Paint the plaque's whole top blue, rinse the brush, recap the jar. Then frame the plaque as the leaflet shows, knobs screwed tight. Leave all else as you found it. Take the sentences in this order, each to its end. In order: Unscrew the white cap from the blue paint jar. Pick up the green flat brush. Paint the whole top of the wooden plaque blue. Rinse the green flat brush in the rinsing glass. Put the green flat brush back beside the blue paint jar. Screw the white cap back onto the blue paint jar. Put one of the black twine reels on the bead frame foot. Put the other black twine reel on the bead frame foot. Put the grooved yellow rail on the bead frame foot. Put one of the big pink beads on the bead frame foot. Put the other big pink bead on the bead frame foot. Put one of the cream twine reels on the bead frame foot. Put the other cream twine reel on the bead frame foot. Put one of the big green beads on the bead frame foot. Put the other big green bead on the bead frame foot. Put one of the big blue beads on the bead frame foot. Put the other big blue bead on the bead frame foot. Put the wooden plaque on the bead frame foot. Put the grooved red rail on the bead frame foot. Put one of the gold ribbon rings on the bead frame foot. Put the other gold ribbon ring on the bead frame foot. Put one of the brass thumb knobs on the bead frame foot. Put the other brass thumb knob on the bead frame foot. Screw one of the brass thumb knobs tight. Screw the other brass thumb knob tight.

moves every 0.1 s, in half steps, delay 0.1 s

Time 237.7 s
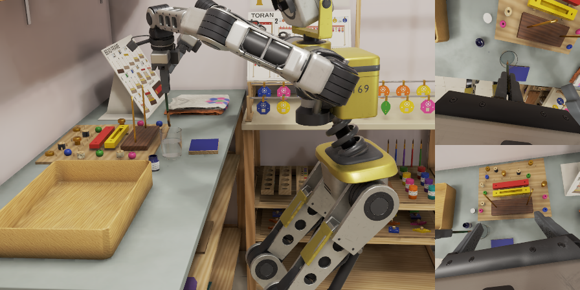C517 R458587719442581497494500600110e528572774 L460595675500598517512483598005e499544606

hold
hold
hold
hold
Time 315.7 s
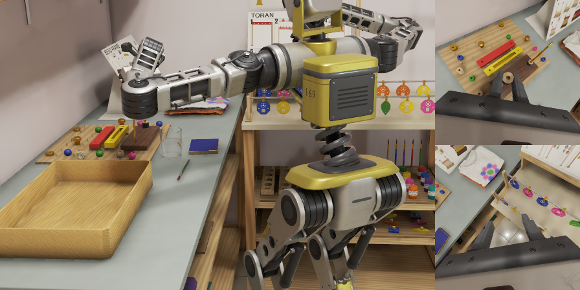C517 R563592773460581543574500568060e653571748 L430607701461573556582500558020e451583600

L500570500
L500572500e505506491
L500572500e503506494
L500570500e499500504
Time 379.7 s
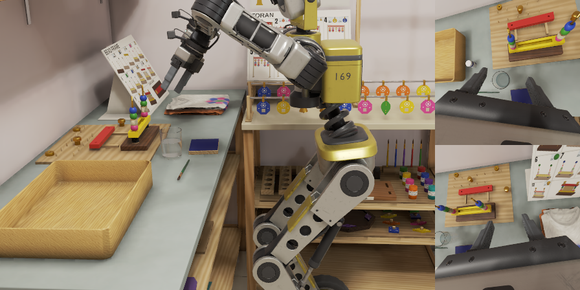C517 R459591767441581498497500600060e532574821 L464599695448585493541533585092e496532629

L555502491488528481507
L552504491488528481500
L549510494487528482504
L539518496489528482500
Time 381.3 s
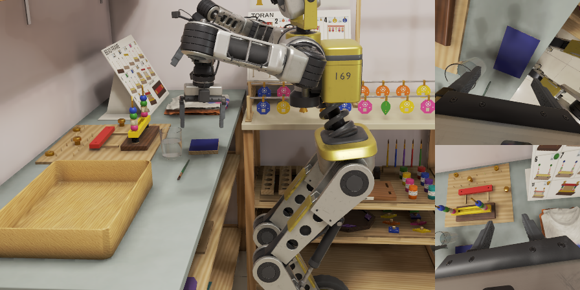C517 R459591767441581498497500600060e532574821 L484631693495600501600505506109e486555623

L503524500498514493500
L503512500498508496500
hold
hold
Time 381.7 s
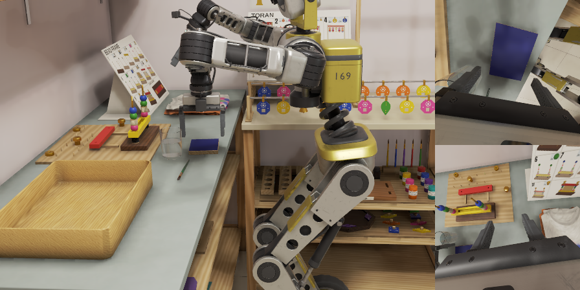C517 R459591767441581498497500600060e532574821 L484635693500600500600500496109e485558624

L499512499
L499528499
L500540500
L500542500
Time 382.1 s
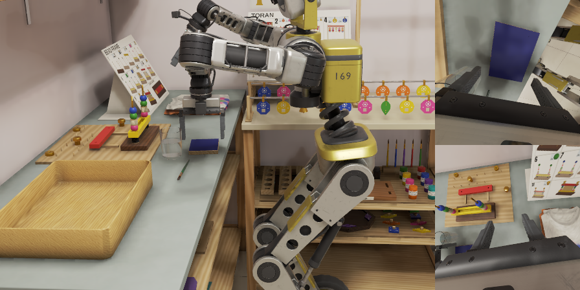C517 R458591767441581498497500600060e532574821 L484639692500600500600500496109e484561625

L499538499
L500532500
L500518500
L500506500
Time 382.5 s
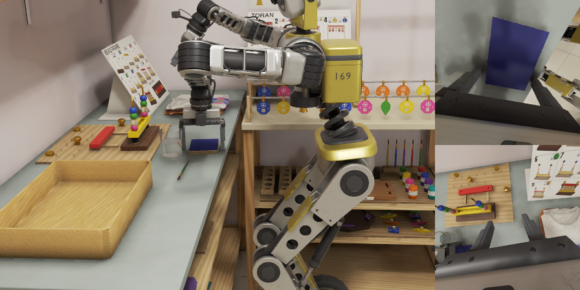C517 R458591767441581498497500600060e532574821 L484647692500600500600500496109e483565626

hold
hold
L500500500501500499460
L500500500501500499460
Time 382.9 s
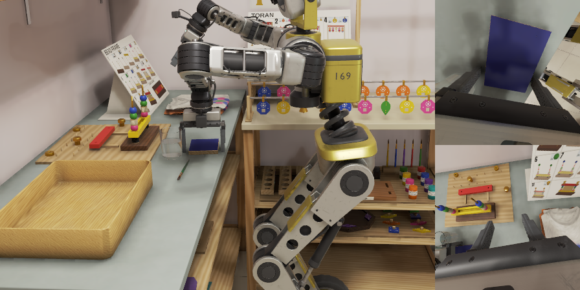C517 R459591767441581498497500600060e532574821 L484648692500600500600500496106e483565626

L500500500500500500460
L500500500500500500490
L500500500500500500490
L500500500500500500490
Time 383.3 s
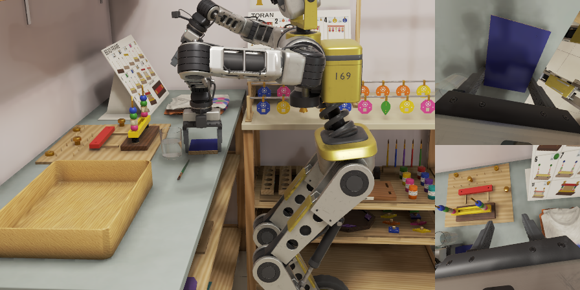C517 R459591767441581498497500600060e532574821 L484648692500600500600500496089e483565625

hold
hold
hold
hold
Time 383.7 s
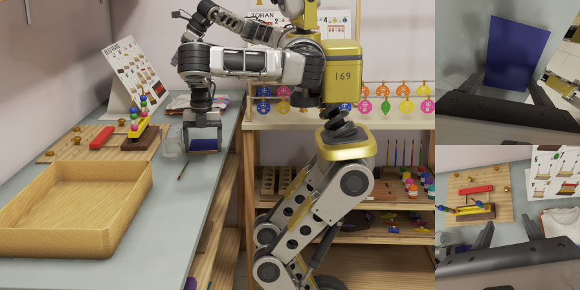C517 R459591767441581498497500600060e532574821 L484648692500600500600500496089e483565626

R497496486499494499500 L500480500
R493492472497488497496 L500456500e507470496
R490486452496480496500 L504430496e512456487
R485482437494472492500 L511410491e518450478
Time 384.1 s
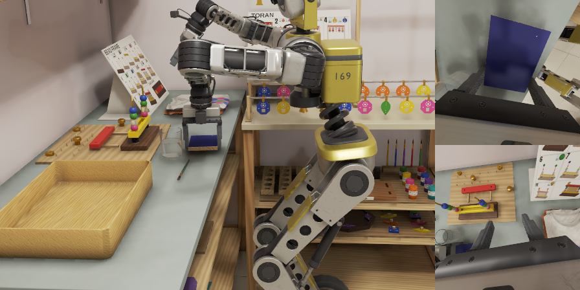C517 R457590762443582493491502600056e527573819 L484641692500600500600500496089e485559624

R483480427494468492500 L515400487501500501500e524446471
R483480424494466492495 L515404484500504506500
R485478426491466492500 L494428486502510515500
R485478426491466492497 L468454487505518524500
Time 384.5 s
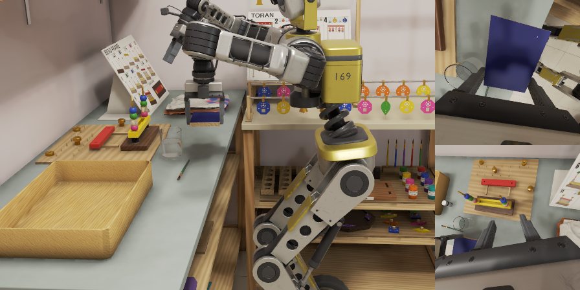C517 R454586746452585476467508594051e516571811 L486620689496600501600504494089e490549617

R483478424493466490500 L456468489505522527500
R485478423493468490497 L456470492505522530500
R485478426493468493500 L456470492505520530500
R486478427493466493500 L457468490507520531500
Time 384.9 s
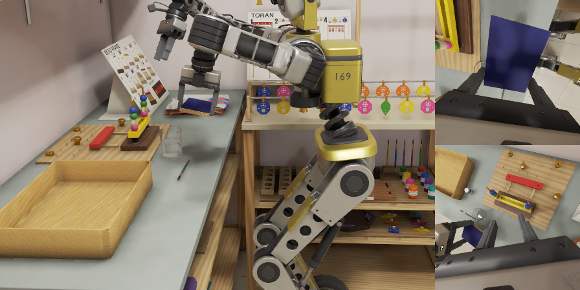C517 R450581729467586460445516582045e505570800 L477613687476597507594525479089e494546611

R486478427491466492500 L459468491507522531500
R486478427491468492495 L459468491505522530500
R486478427494468492500 L457468493505520530500e522498468
R486476427494466492497 L459468491504520531500
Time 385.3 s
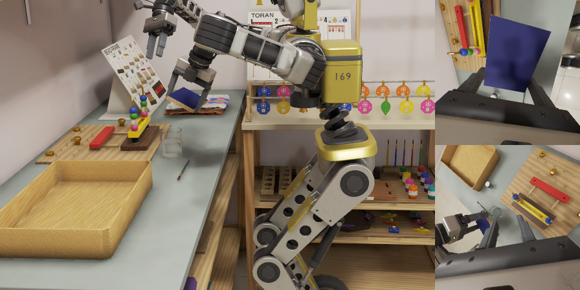C517 R447576713485585449427525564040e495567784 L468606685456588517581547466089e499546604

R488478431493468493500 L457468490501518531500
R488480437493472493500 L457466490500518533500
R491484451494478495500 L457464490498516534500
R495490468496484496500 L459466489495514534500
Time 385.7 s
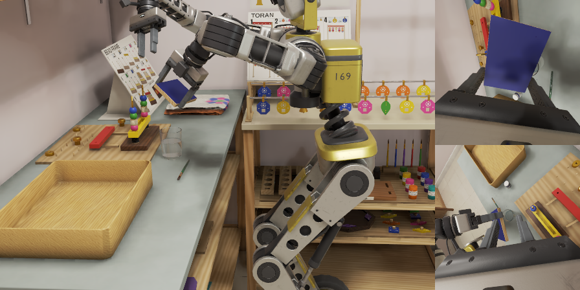C517 R444571698503582443416533543037e491562767 L458598683439575526561565456089e502548598

R497494486 L460466490495514534500
R498498496 L460466490495512534500
L461466489495512534500e514508483
L462464491495514534500e513512480
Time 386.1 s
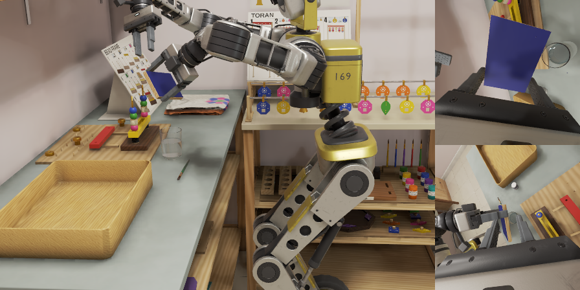C517 R444570695507581442414534539037e490561764 L449591681424558530538577448089e505550593

L463464490495514534500e513514480
L464468491495512531500
L473474494497510524500
L483484495499506516500
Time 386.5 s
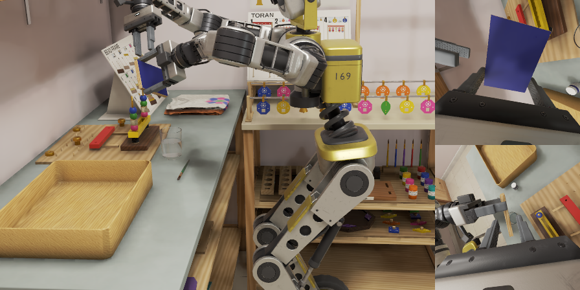C517 R444570695506581442414534539037e490561765 L441583679416539537512581443089e507553590

L493492496500502508500
hold
hold
hold
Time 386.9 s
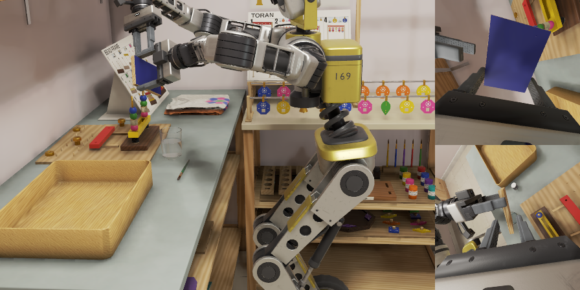C517 R444570695506581442414534539037e490561765 L439582678414534538507581442089e508554589

hold
hold
hold
hold
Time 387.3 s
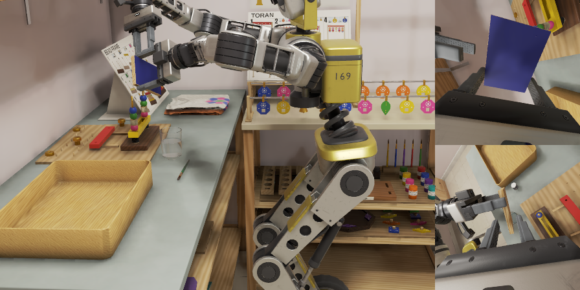C517 R444570695506581442414534539037e490561765 L439582678414534538507581442089e508554589

R500512492
R501526482
R502534474500498500500
R503534473
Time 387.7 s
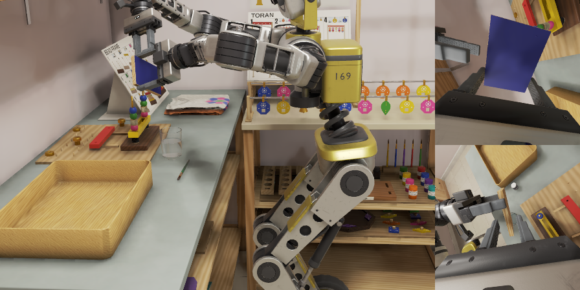C517 R444574692506581442414534539037e490564764 L439582678414534538507581442089e508554589

R503532476
R501526482
R501516490
hold
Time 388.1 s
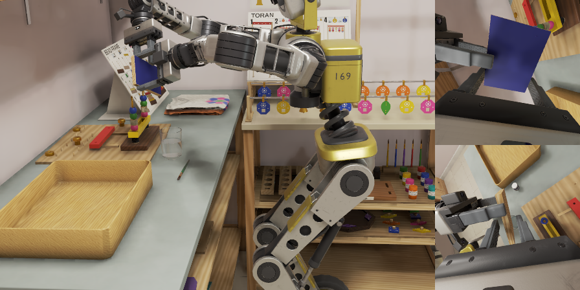C517 R444580688507581442414534538037e489567763 L439582678414534538507581442089e508554589

hold
R500498500500500500463
hold
R500500500
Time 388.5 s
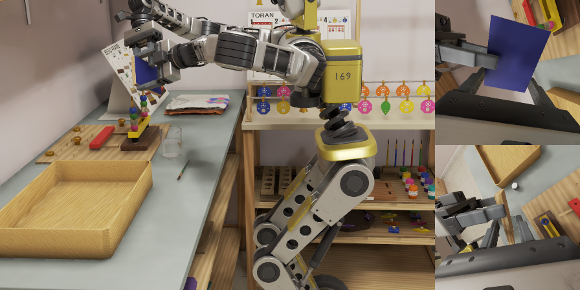C517 R444580687507581442414534538014e489567762 L439582678414534538507581442089e508554589

L500500500
hold
hold
L500500500500502500521
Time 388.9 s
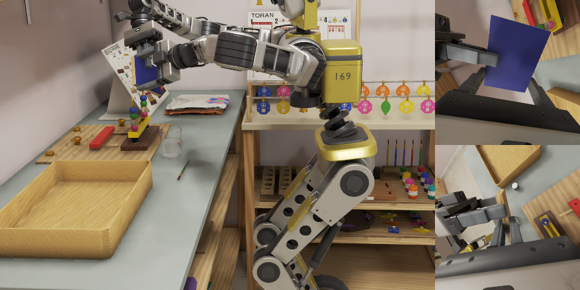C517 R444580687507581442414534538011e489567762 L439582678414534538507581442089e508554589

hold
hold
hold
L503498500
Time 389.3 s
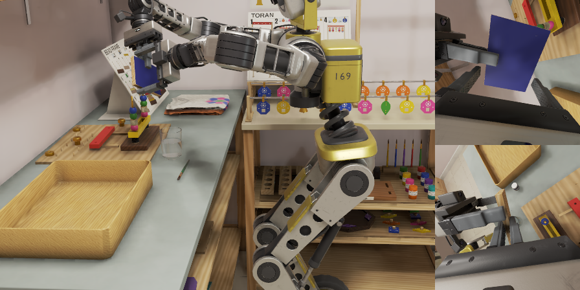C517 R444581688507581442414534538011e489567763 L439582678414534539506581442110e508554589

L510494495
L521492489
L535488486
L542484482
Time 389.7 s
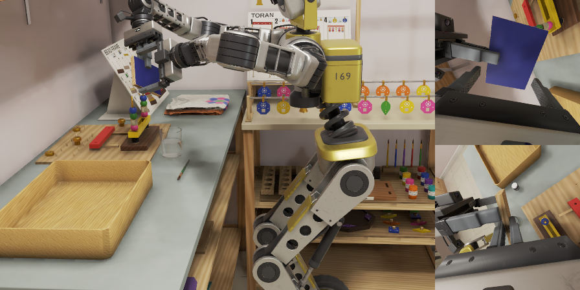C517 R444581687507581442414534538011e489567763 L443580677414534539506581442110e511554586

L538484483
L527488489
L513494495
hold
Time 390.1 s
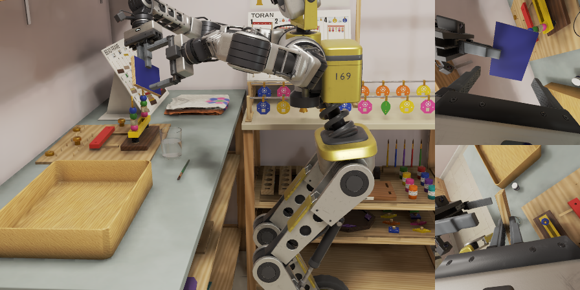C517 R444580687507581442414534538011e489567763 L450577674414534539506581442110e516554583

hold
R497490509504498504500 L500502497506496497500
R494480519512494508500 L500504494510494493500
R491468530519490512500 L501504490515490487500
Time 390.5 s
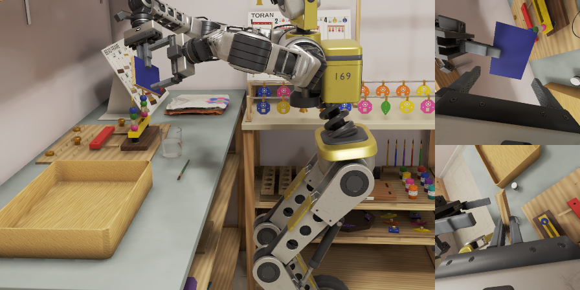C517 R444578690505584446412530538011e489564762 L450578673415535538510583445110e516555582

R487462540525488515500 L498506487521486484500
R482468552527486517500 L498506487522484482500e504496498
R481480559529484516500 L500508486523484481500
R478494564530484515500 L501508487523484481500
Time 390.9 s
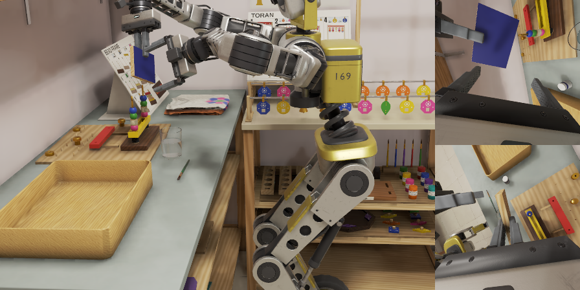C517 R441572699500592462407514533011e491554758 L450579671415540535525588459110e517555582

R478508564530482515500 L501508487525484479500
R481524559530482515500 L500508486525484479500
R483536550530482512500 L500508486523484481500
R484548543531484510500 L500508486523482481500
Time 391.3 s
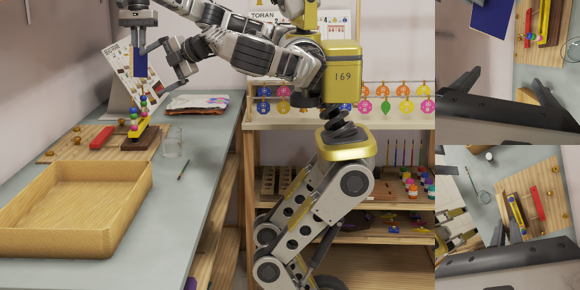C517 R436575712494598484402497521011e492553760 L450581668418547533543588481110e518556581

R487556537529484510500 L500508486523482481500
R492562526520488508500 L501506487523482481500
R495566514513494504500 L501508487522480482500
R497568506 L500508486522480482500
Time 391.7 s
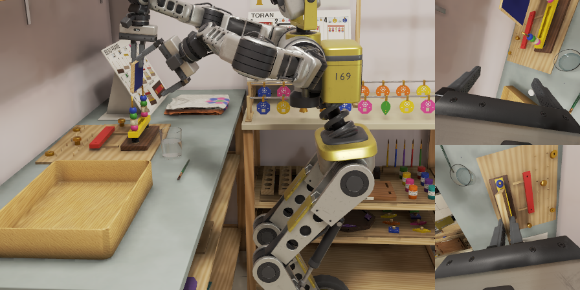C517 R434590720488599502401488509011e491558764 L450583664421554530558581506110e518557580

R500568500 L500508486522480482500
R500566500 L500508486521478484500
R500564500 L500508486521478484500e503494500
R500554500 L501506487521478484500
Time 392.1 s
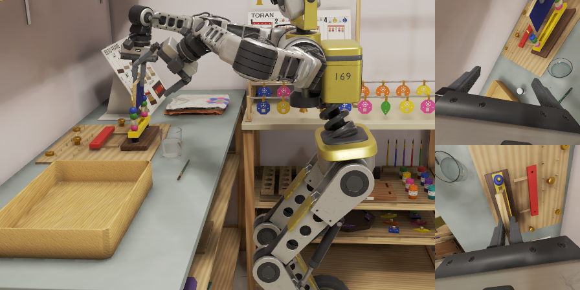C517 R434604720488599503401488509011e490566768 L450584661424559527565571527110e519557580

R500540500 L501506487521478484500
R500520500 L501508487522478482500
R501504499500498500500 L500508486522478482500
R501498499 L501508484521476484500
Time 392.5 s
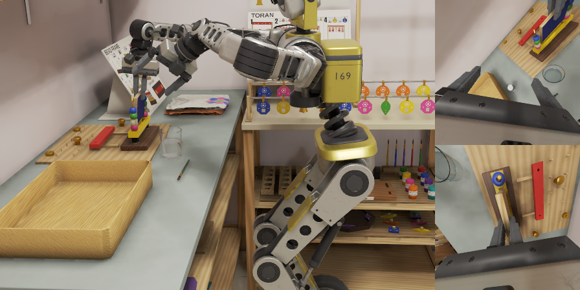C517 R434611720488599503401488509011e490569769 L450586659428565525567556549110e519558579

L502508486519476485500
L501506487519476485500
L500506486518474484500
L500506486516474485500
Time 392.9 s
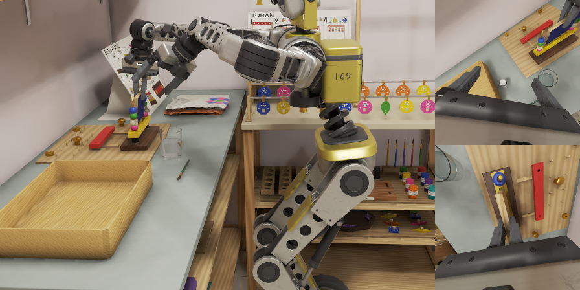C517 R434611720488599503401488508011e490569769 L450587655432570522561539569110e519558579

L501508487518474487500
L501508484518472487500
L500508486516472485500
L501506487516474485500
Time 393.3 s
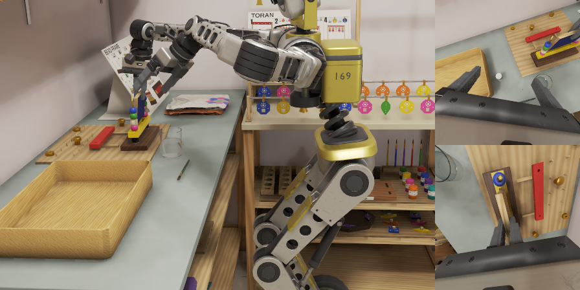C517 R434611719488599503401488508011e490569769 L450589652435574517548522585110e519558579

L501506487518474487500
L501506484518474487500e504494501
L502506489515476487500
L501504493511482491500
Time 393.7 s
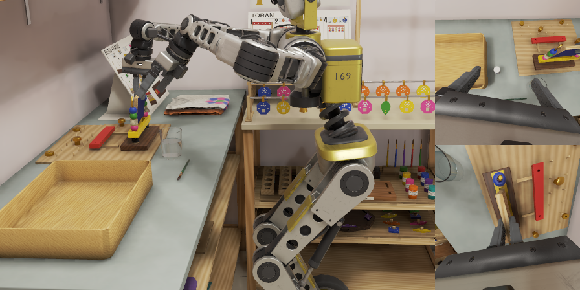C517 R434611719488599503401488508011e490569769 L450591649441579515532506595110e519558579

L500504494508488494500
L500502497504494496500
hold
L500500500
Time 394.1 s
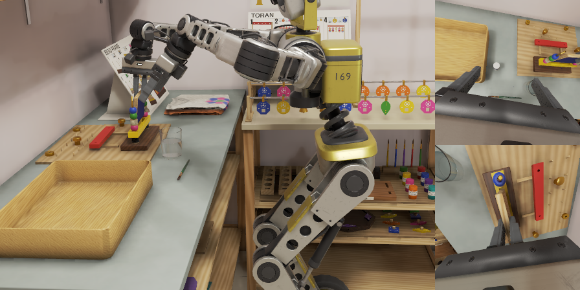C517 R434611719488599503401488508011e490569769 L450591648443581515524500597110e519558579

hold
R500500500
R500506500
R501512499
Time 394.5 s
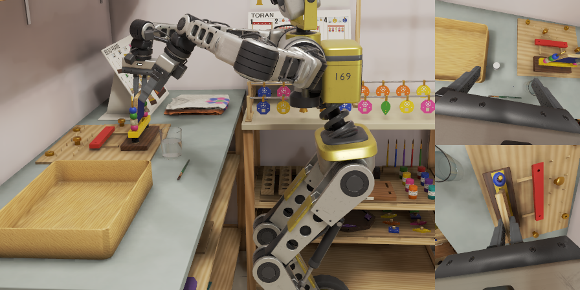C517 R434611719488599503401488508011e490569769 L450591648443581515525500597110e519558579

R501512499
R500510500
hold
hold
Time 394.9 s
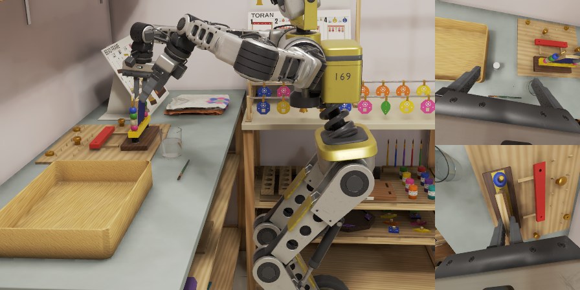C517 R434613719488599503401488508011e490570769 L450591648443581515525500597110e519558579

R501500499
R503500497
R503500497501500499500
R503502497500500497500
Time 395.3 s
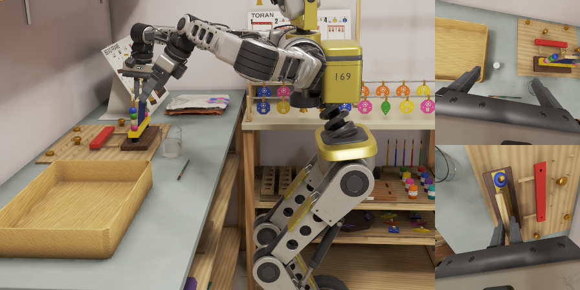C517 R434614719489599503401488508011e490570769 L450591648443581515525500597110e519558579

R500502497500500497500
R497504500498500496500
R493506502497500492500
R492506503495500487500
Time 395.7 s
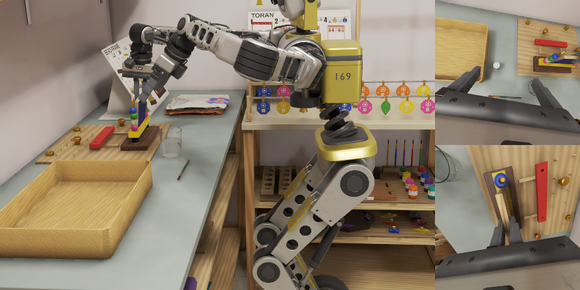C517 R434614719491600503401491508011e489570767 L451591648443581515525500597110e519558579

R492506503497500489500
R492504503498500490500
R496506502498500493500
R499508501
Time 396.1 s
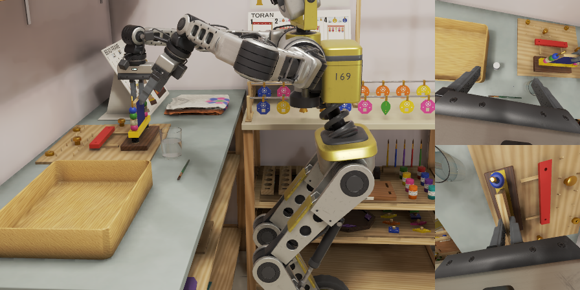C517 R432615719500600500400500508011e489571763 L450591648443581515525500597110e519558579

hold
R500500500
hold
hold
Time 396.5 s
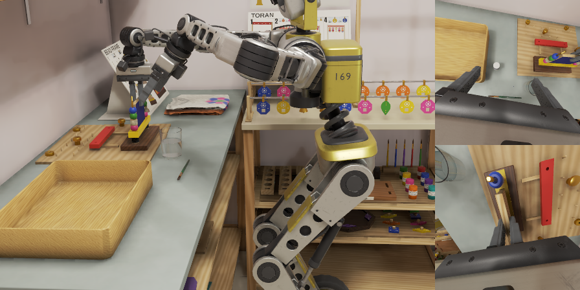C517 R432616719500600500400500508011e489571763 L450591648443581515525500597110e519558579

R500500500500500500519
hold
hold
hold
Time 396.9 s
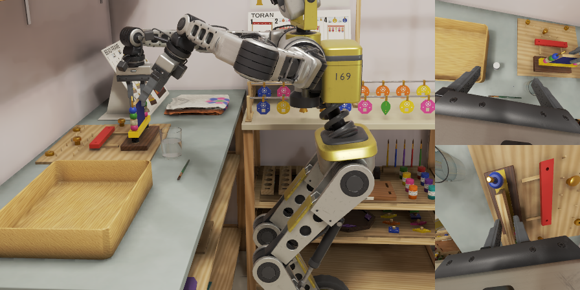C517 R432616719500600500400500508030e489571763 L450591648443581515525500597110e519558579

hold
hold
R500482500
R500462503500502500503
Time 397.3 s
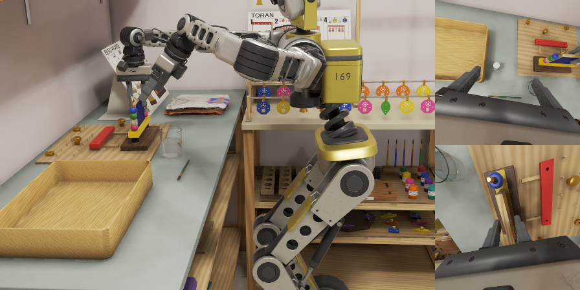C517 R432615720500600500400500508030e489571763 L450591648443581515525500597110e519558579

R508452515502512504500
R517454532502522507500
R520460546502530510500
R522468550502534510505
